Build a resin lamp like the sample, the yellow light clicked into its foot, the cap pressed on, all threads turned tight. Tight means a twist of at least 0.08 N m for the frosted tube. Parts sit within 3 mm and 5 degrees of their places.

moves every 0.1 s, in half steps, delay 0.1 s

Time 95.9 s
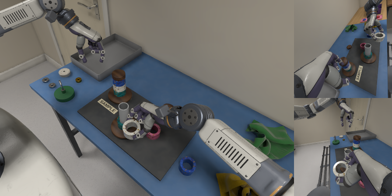C548 R496627336438576479464496593034t515513624i515579625m506544564r490541558l479540552e579586252 L456611397503597476401500489030t515484624i515422625m506456574r490460566l479461559e358588379

R468442595492502508500
R470458591494500506500t501522497r500501499l500501499
R477490565
R486522535498502502500
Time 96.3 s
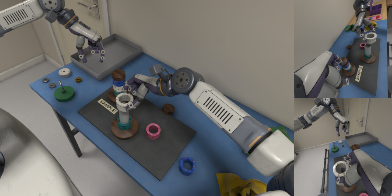C548 R489616354435572474464500593035t515512624i515579625m506545563r490542556l478542551e574582272 L456611397503597476401500489030t515484624i515422625m506456574r490460566l479461559e358589379

R495532512
R502522502
R502512498
hold
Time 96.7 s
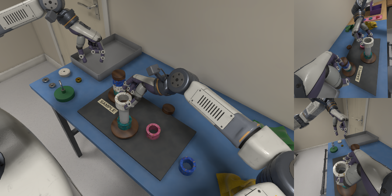C548 R488621357434571475465501594035t515512624i515579625m506545563r490542556l478542551e572585277 L456611397503597476401500489030t515484624i515422625m506456574r490460566l479461559e358589379

hold
hold
R500504500500500502500
R498508502498500502500
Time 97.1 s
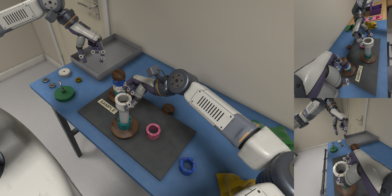C548 R488622357434571475465501594035t515512624i515579625m506545563r490542556l478542551e572585276 L456611397503597476401500489030t515484624i515422625m506456574r490460566l479461559e358589379

R498514502
R500524502
R500550500e498520504
R500572500 Le498492500
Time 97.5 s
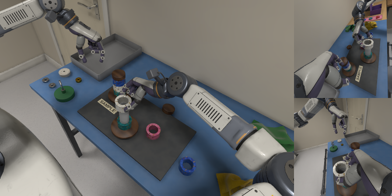C548 R488626357434570474465501594035t515512624i515579625m506545563r490542556l478542551e572587277 L456611397503597476401500489030t515484624i515422625m506456574r490460566l479461559e358589379

R500584500
R502582500
R500562498
R500532500
